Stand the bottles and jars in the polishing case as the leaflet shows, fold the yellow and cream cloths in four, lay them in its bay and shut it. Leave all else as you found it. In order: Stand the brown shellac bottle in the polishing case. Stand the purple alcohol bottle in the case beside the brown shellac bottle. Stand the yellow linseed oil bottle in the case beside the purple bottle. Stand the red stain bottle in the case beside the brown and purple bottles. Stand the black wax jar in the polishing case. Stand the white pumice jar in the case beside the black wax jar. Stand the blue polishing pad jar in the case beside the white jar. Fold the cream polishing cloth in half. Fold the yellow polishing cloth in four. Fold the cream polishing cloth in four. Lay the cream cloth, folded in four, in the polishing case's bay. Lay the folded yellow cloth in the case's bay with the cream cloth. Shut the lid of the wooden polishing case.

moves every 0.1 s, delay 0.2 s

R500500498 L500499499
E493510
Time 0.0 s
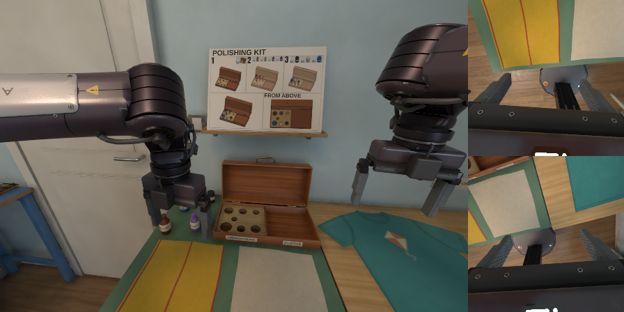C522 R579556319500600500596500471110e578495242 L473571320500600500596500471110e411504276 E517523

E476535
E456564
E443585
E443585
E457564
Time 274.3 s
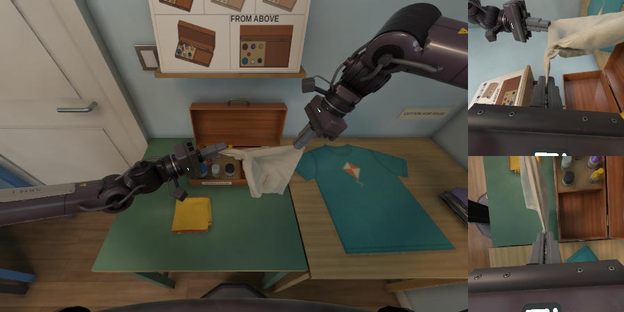C547 R546586337461592500499500600003e615522274 L496585336590492542500599517002e379553268 E500548

hold
hold
hold
hold
hold
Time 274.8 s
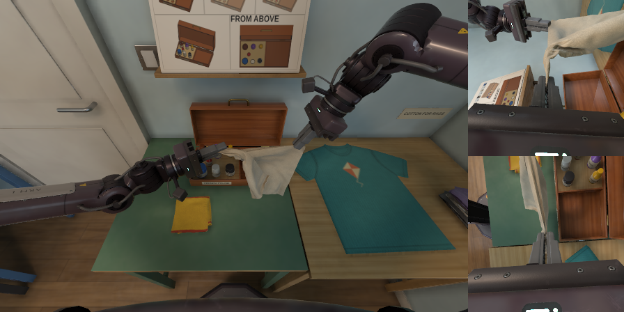C547 R546586337461592500499500600003e615522274 L496585336590492542500599517002e379553268 E500548

hold
hold
R501495497 L499501498497501500500
R499490494 L501502496492501500500
R497485492e497490497 L503503494488501500500
R495481490500500501500e497487494 L505504492485502500500
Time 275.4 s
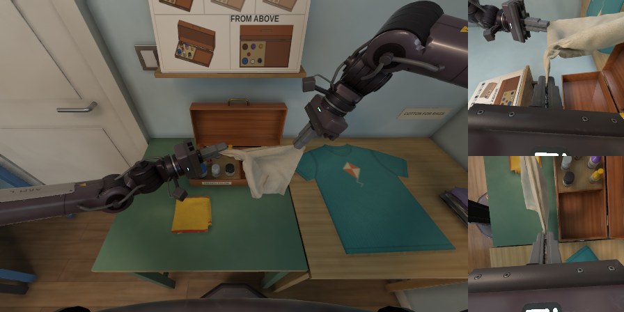C547 R545584336462592500499500600003e615522274 L496585336591494542501599513002e379553268 E500548

R493478489e498489494 L507504492483503500500
R492478488500500501500e498491495 L508504492482502500500
R492478489500500501500e498489494 L508504491482502500500
R493478489500500502500e497488493 L508505491483502499500
R493478488e498490494 L508504491483502499500
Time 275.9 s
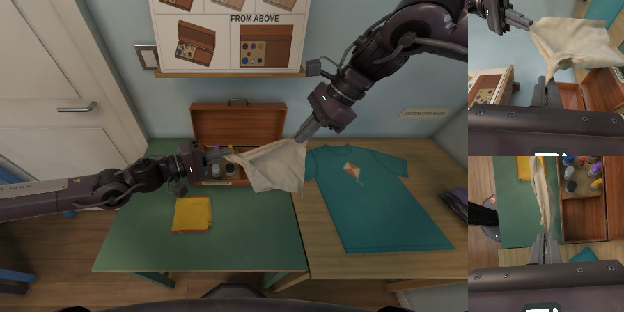C547 R542574332460592500500500600003e614517270 L500588333592506539501599483002e378551267 E500548

R493478488500500502500e498493496 L508504491483502500500
R493480490 L507503492483502500500
R494483491 L507504492484502500500
R495487493499500501500 L506503493488502500500
R497490494e497494497 L504501495492501500540
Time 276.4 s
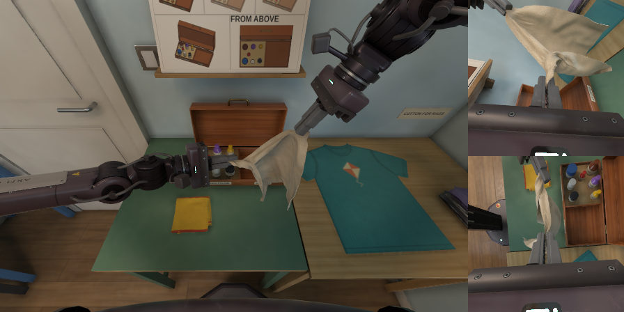C547 R538563326458591500500500600003e614513266 L504590329593517532501588452002e379550268 E500548

Re498495496 L501500498495501500540
R499498498 L500499498498500500540
L500500499500500500540
R500499499 L500500499501500500540
L500500499500500500540
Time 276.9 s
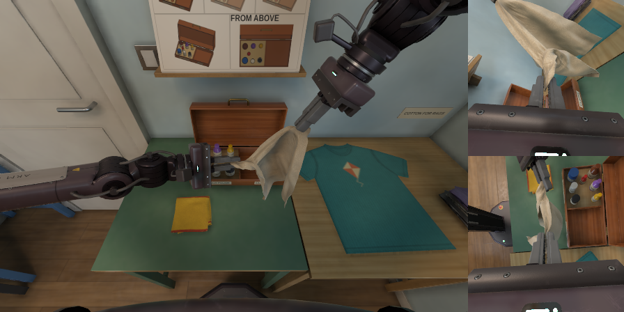C547 R537559325457590499500501600003e613510265 L505591327594520529500582442014e380549269 E500548

L500499499500500500528
hold
hold
hold
L499500499
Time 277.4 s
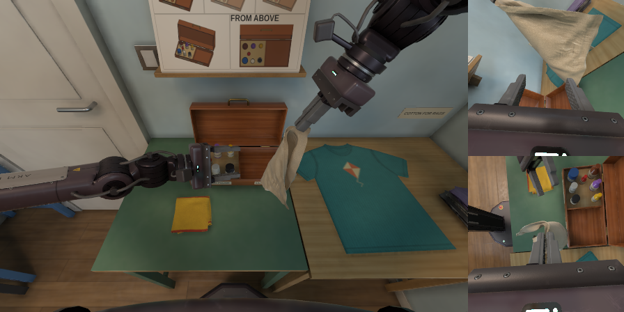C547 R537559325457590499500501600003e613510265 L505591327594520528500582443064e380549269 E500548

L497502498496501499500e501498501
L494504497491501499500
L490505497487501498500
L487507497484502498500
L486508497483502498500
